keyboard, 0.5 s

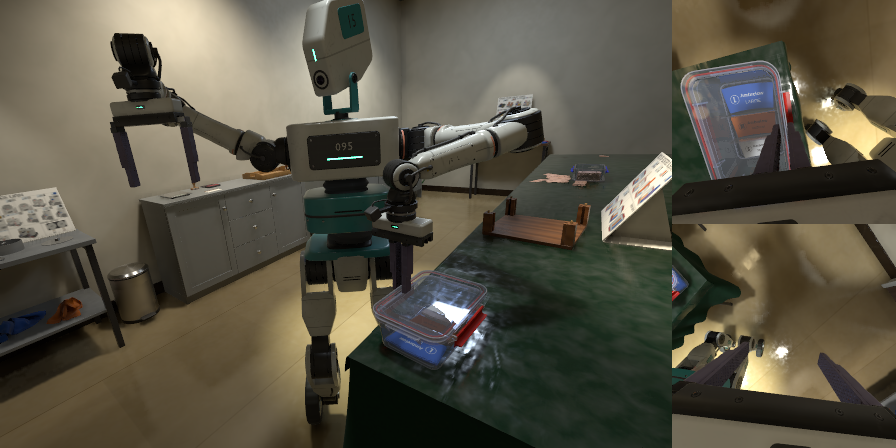R -394 87 704, 0 100 0, -100 0 0, 128. L 126 368 655, 0 100 1, -72 -1 70, 13. Base. Camera 464, -2 30 95, 100 8 0

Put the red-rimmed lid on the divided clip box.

L> f9 z15
